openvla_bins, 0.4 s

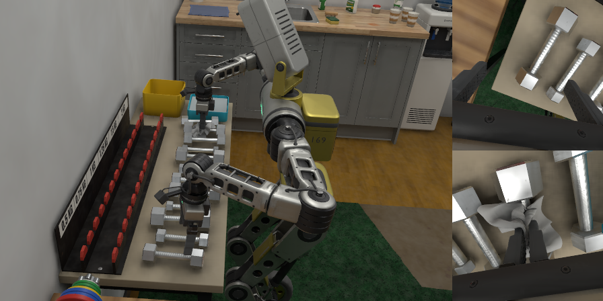R -97 -105 1897, -5 86 51, 7 -51 86, 7. L -106 221 1200, -19 85 48, -18 -52 84, 110. Base. Camera 942, 5 -86 -52

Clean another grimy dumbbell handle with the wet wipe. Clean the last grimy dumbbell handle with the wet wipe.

152 130 127 128 128 128 15 128 128 128 128 128 128 255 128 128 128
